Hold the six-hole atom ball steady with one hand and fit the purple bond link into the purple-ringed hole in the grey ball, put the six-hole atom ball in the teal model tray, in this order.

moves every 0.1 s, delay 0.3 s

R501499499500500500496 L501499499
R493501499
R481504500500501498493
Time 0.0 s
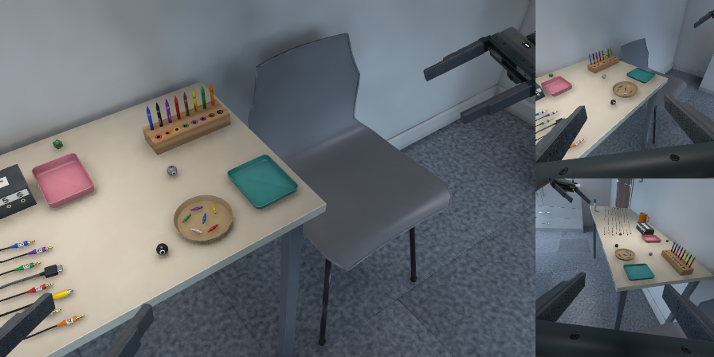C545 R581635439411539476474500597128e679674415 L448638331522539589597487482128e501649237

R464509501501501496500
R451513502501502495493
R442515502501502495500
R439515502501503494494
R438515502502503494500
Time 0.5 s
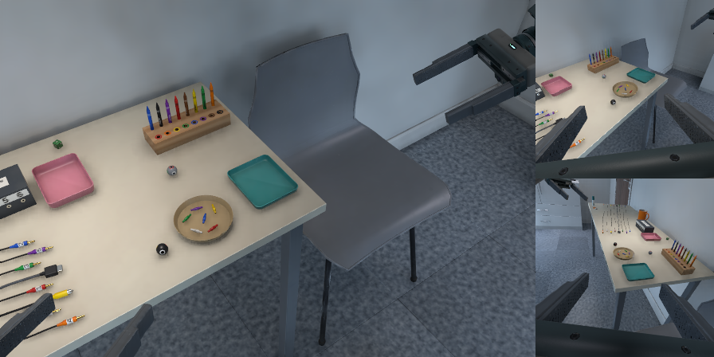C545 R576637440412541477475500597117e677673418 L448638331522539589597487482128e501649237

R438515502502503494493
R438515502502503494500
R438515502501503494493
R438515503501503494500
R438516503501503494493
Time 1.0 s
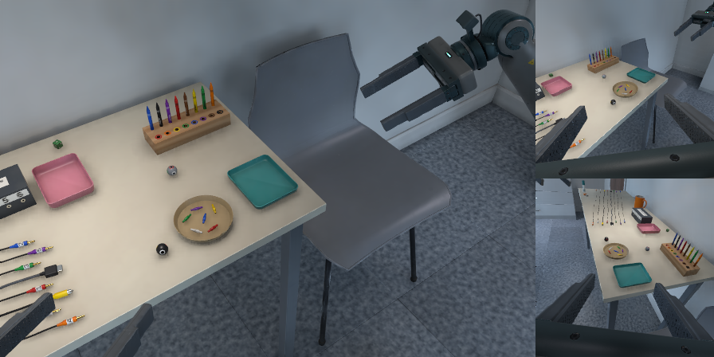C545 R550644441415548480477501597097e664671434 L448638331522539589597487482128e501649237

R438515503502503495500
R438515503502503495493
R439515503502503494500
R438515503501503494493
R438515503501503494500
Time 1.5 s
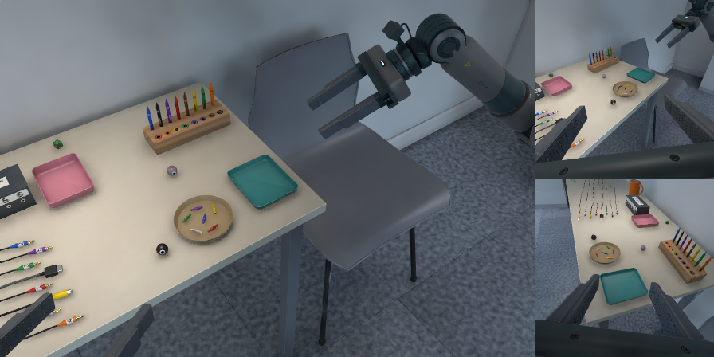C545 R523651441419556483481502598083e646663452 L448638331522539589597487482128e501649237

R438515503501503495494
R439515503501503495500
R439515503501503494493
R438515502501503494500e427507490
R437514502501503494493e426509484
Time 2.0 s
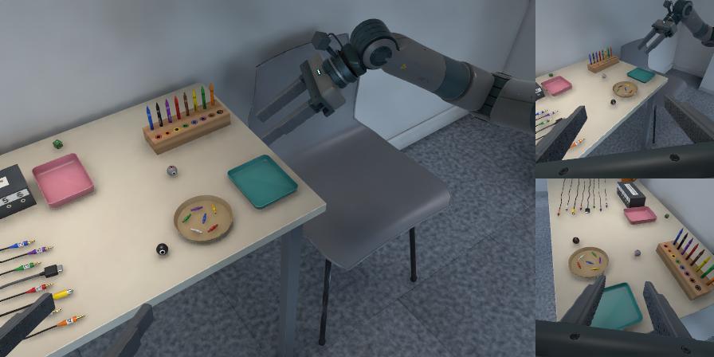C545 R496658442424564487485501599063e622654463 L447638331522539589597487482128e501649237

R437515501502502495500e427509480
R438516501502502494496
R441521501502503494500
R445527501501503493500
R456532500501503494500
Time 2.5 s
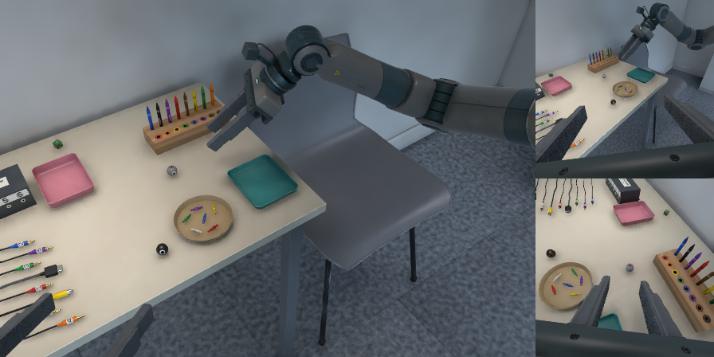C545 R467666444430571491489501599045e593656460 L447638331522539589597487482128e501649237

R471533499501503495500
R485526499502502497500
hold
hold
hold
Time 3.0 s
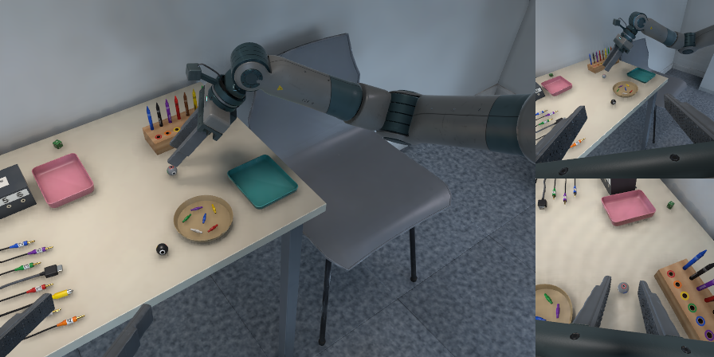C545 R448678444437577495493501600045e571656451 L447638331522539589597487482128e501650237

hold
hold
R501499499
hold
R502498498
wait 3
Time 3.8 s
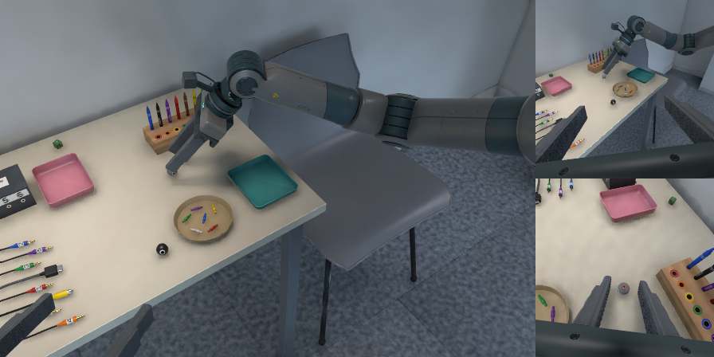C545 R447681444437578496493500600045e569658449 L448638331522539589597487482128e501650237

R497510500499500500493
R494521500
R493525500
R495519500500501500500
R498509500
hold
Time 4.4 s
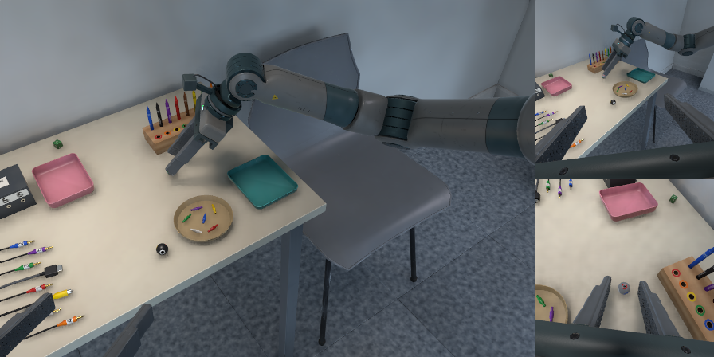C545 R446684444438578495493500600045e569658448 L448638331522539589597487482128e501650237

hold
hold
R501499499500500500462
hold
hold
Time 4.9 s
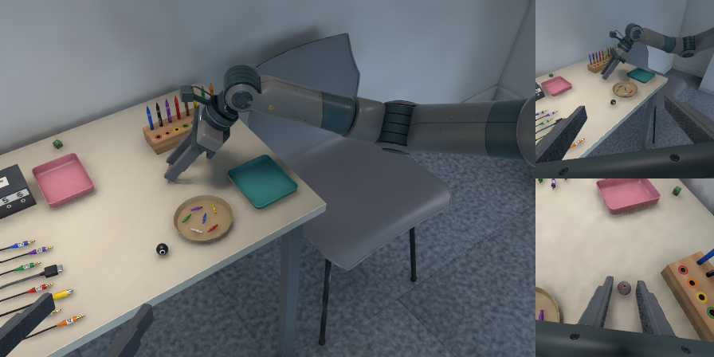C545 R445689444438578496494500600038e569660447 L448638331522539589597487482128e501650237

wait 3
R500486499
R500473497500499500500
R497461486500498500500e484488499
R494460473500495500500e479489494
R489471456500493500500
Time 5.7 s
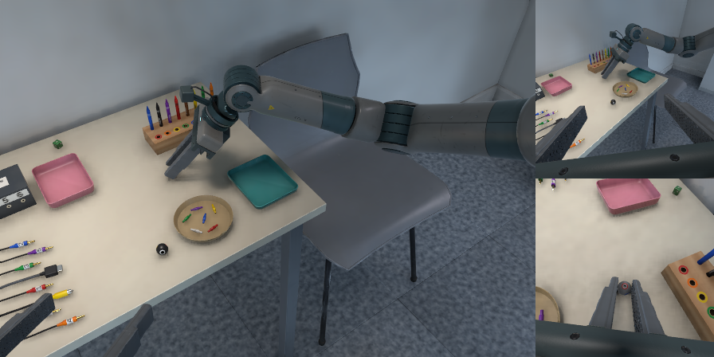C545 R445689444438578496494501600022e569660447 L448638331522539589597487482128e501650237

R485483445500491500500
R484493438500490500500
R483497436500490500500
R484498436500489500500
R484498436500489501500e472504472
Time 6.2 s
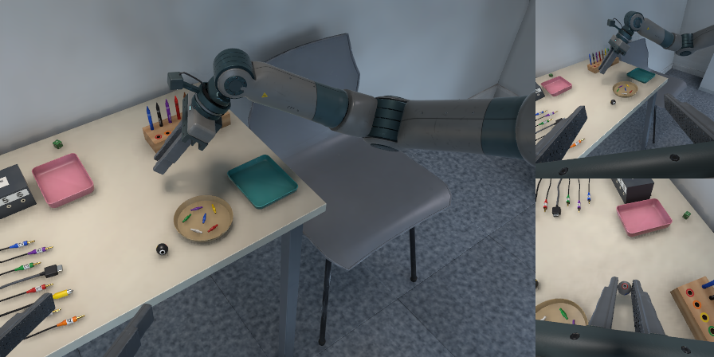C545 R442676432438578491487501599022e562656445 L448638331522539589597487482128e501649237

R484499436500489501500e473504470
R485502439500490501500e474504470
R488512449500492500500e481506473
R491522462500494500500
R495526479
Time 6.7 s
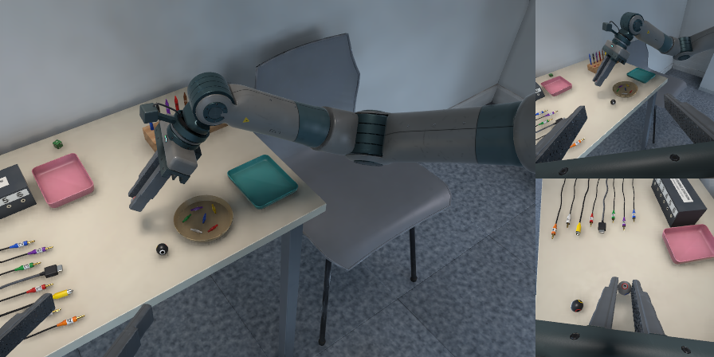C545 R435675405440578482472500596022e551658434 L448638331522539589597487482128e501650237

R499524491
R501515497
R502507499
hold
hold
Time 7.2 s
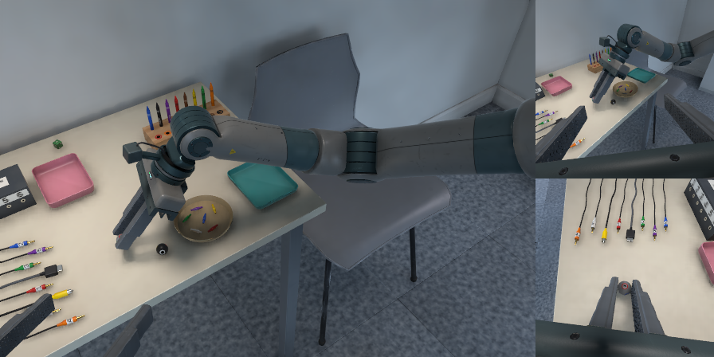C545 R431683390442578477464500593022e547661426 L447638331522539589597487482128e501649237

R500504501
R500508501
R500510501
R501508500
R501504500
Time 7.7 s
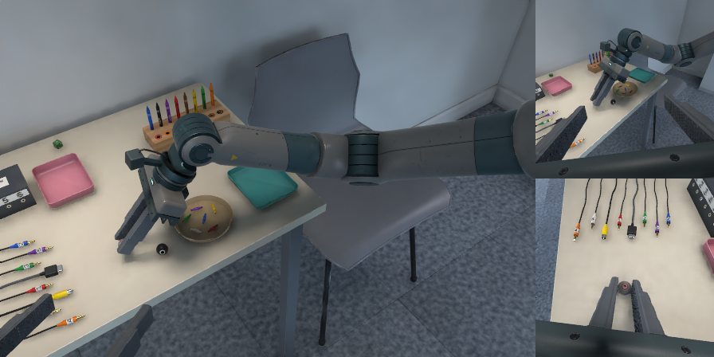C545 R431686390442578477464500593022e548662426 L447638331522539589597487482128e501649237

R501501500501500500514
hold
hold
hold
hold
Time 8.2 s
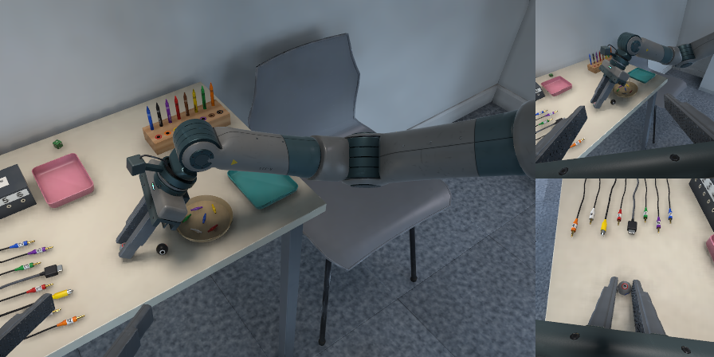C545 R431689390442578478464500593036e549663426 L447638331522539589597487482128e501649237

hold
R502488500 L499505510498498501492
R504477501 L496511522496496501478
R508464504499500501500 L493520537493493502500
R515459509 L491525546491491503487
R525465517499500502500 L490528552489490503500
R534476524499500503500e526502525 L490528553489490504486
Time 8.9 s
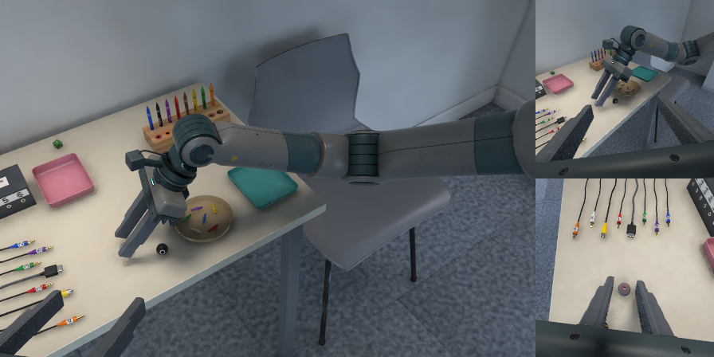C545 R431685391442578478464499593036e548662426 L446640335519541589598487485106e501650238

R540488528499499503500 L489528553489490504500
R542492530498499504500 L489529553489489504487
R542495530498499504500 L489529552489489504500
R543496531498500504500 L489529552489489503487
R542496531498499504500 L489529551489489504500
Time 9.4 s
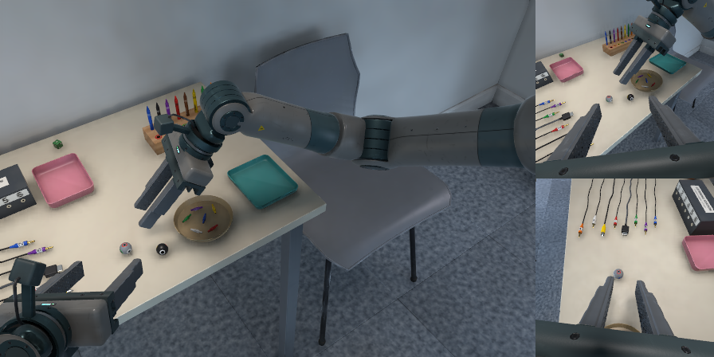C545 R443674399439576477464499593036e555661436 L441653357506555583599490500067e500649251

R542497530498499504497 L489531550489489504492
R537504528499499504500 L490536546489489504500
R531512523499500504497 L490538541490490503500
R517520514499500503500e530510503 L492537529492492503500
R506522505e515512495 L495533518494494502500
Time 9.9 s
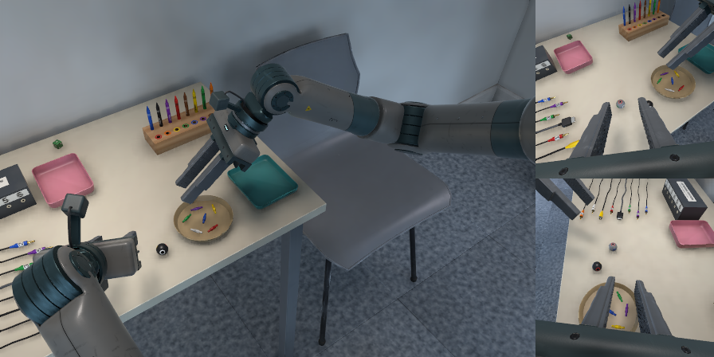C545 R459672412435571474463500593033e576662449 L437664377493567574599494514045e499646269

R499516499 L497521507
hold
hold
hold
L501499499
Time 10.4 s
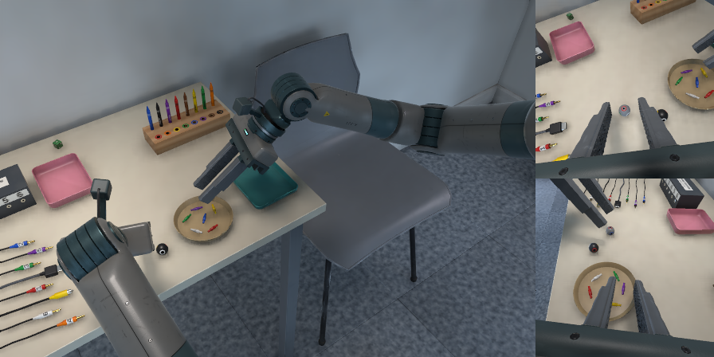C545 R466680418432568473463500593030e589665452 L433680389483574565597500525045e502644284

hold
R498502498500500501488 L500507501500500500493
R495509497500501501500 L498520505
R493515497500501500495 L497529508
R492518497500502500500 L497527507
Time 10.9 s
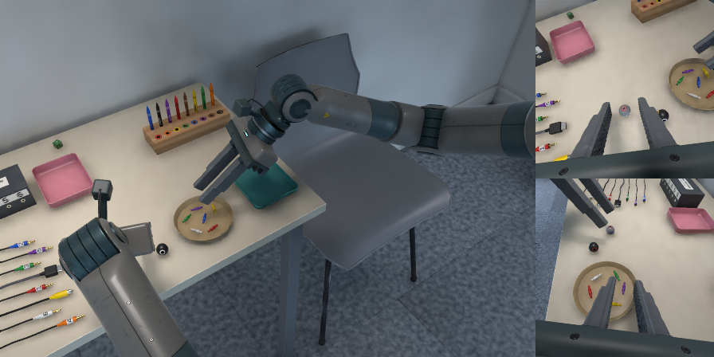C545 R466680418432568473463500593029e589666451 L433680390483574565597500525041e502644284

R493515498 L498518505500500501500
R495511497
R498505498
hold
hold
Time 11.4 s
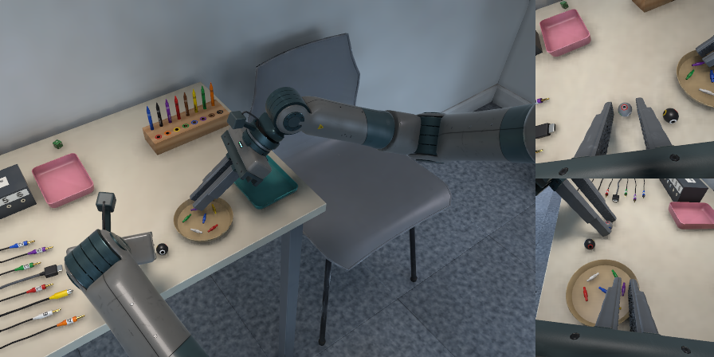C545 R462687417431568474465500594013e588668448 L431690392483574565597500525038e504645289

hold
L501501499500500500462
hold
hold
R500499499
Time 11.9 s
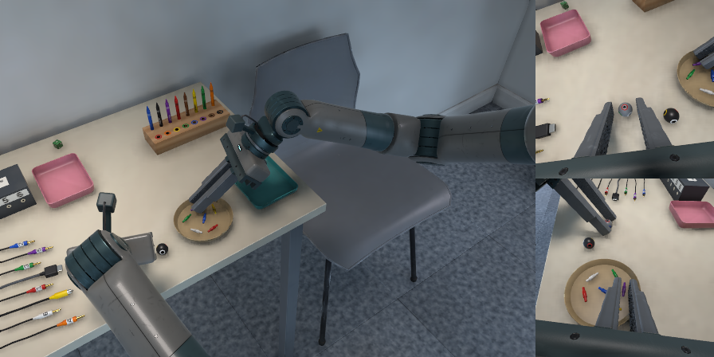C545 R462688417431568474465500594013e588669448 L431690392483574565597500525038e504645289

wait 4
R500501499500499500500 L501501499
R499502499
R499503499
R499503498
R499503498
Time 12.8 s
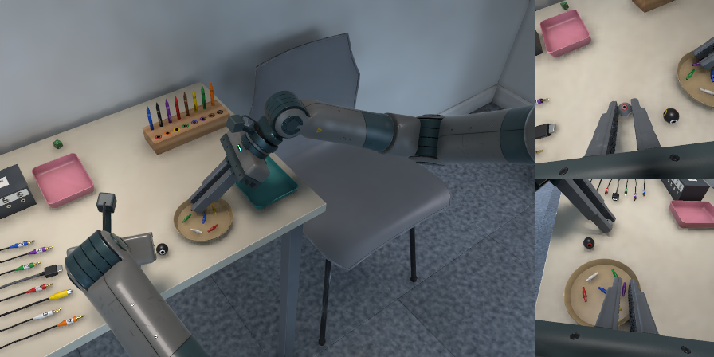C545 R462688417432568474465500593013e588669448 L431690392483574565597500525022e504645289

R501499499 L501499499
hold
hold
hold
hold
hold
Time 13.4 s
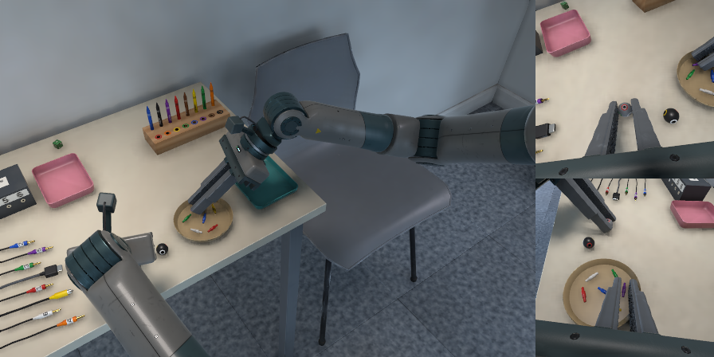C545 R462689417431568474464500593013e588669447 L431690392483574565597500525022e504645289

R501499499
R501499499500500500487
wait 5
R502486499499498501500 L501487498502501500500
R504473499498496503500 L503474497504502499500
R506458502495493507500 L507459498508504497500
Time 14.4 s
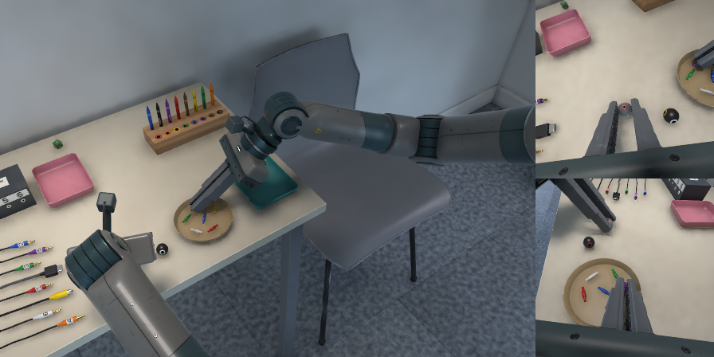C545 R462689417432568474464500593005e588669448 L431690392483574565597500525022e504645289

R509454505492490509500 L513452500512506496500
R511459510490487511500 L520455503515508495500
R512467513490486512500 L526462507516509495500
R512474515489486513500 L529469510517509494500
R513478516489486514500 L530473511517509494500
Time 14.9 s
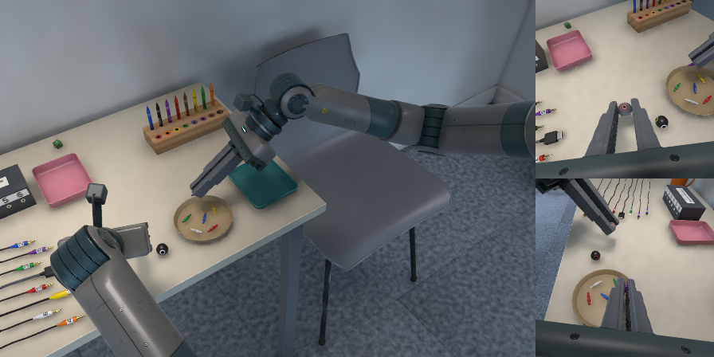C545 R464676418430561464456503590005e590666452 L434677392488568572598495520022e503644286

R513479516489486514500 L531475511518509494500
R513480517489486513500 L532476510518509494500
R514480516489486513500 L532476510518509494500e510515502
R514481516489486513500 L531476510518509494500
R514481516490486513500 L531474510518509494500
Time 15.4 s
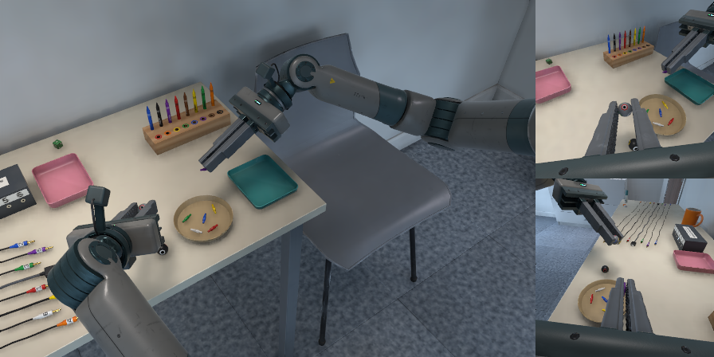C545 R469666425430540441438507578005e596664455 L446665397503549587599484505022e505651283

R513481515490486513500 L531475510517509494500
R512480511491487512500 L530476510516509495500
R509481506491488511500 L527480511515508495500
R503482498493490509500 L524484515514507495500
R498483489494491508500 L520488518512506496500
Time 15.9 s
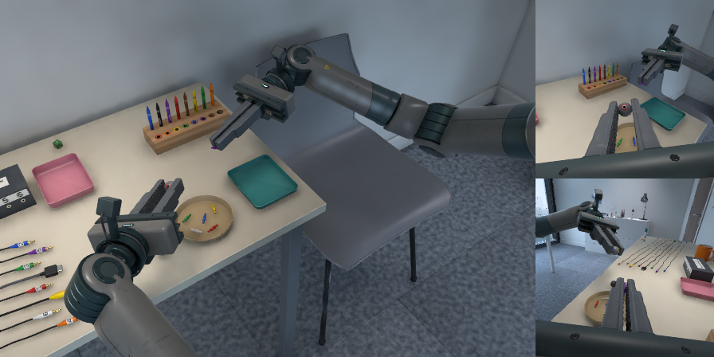C545 R474658432439517423422505562005e593666452 L459655402518525595597477488022e510658285

R494486485495494506500 L515492518509504497500
R494488484497496504500 L510495516506503498500
R496493488498498502500 L506497510
hold
hold
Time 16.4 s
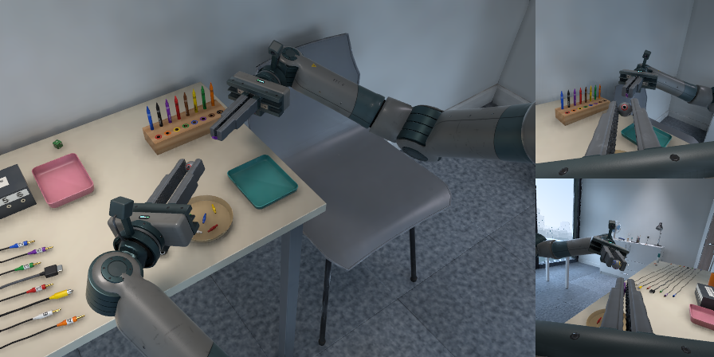C545 R474652430449502414414501551005e584666449 L467650409528506596593475474022e515659292

hold
hold
hold
L502498498
L502498497
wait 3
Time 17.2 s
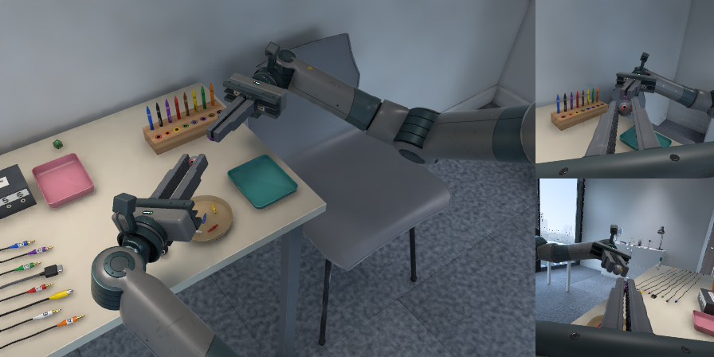C545 R473651428450500414414500550005e582666448 L468649411529505596593475473022e515658295

R499501492500499501500 L501498499
R498504485
R496507476
R495508471500499502500
R495506471
R495504473500499502500
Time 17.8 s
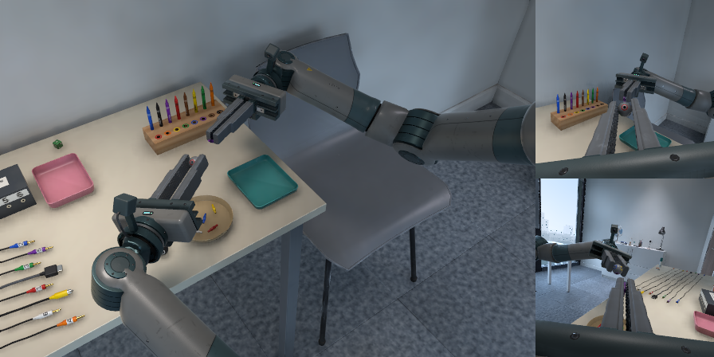C545 R473651427450500413413500550005e581667447 L468649411529505596593475473022e515659295

R496500479
R496496485e493505491
R497494490e493502494
R498494493
hold
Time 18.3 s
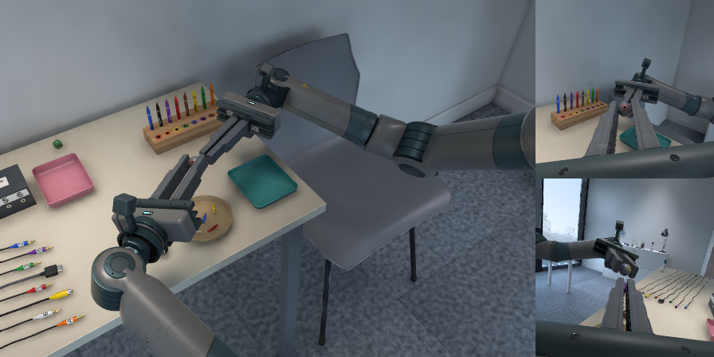C545 R471654416451498413413498549005e581672442 L468649411529505596593475473022e515659295

hold
hold
R501498499
hold
hold
R500497499
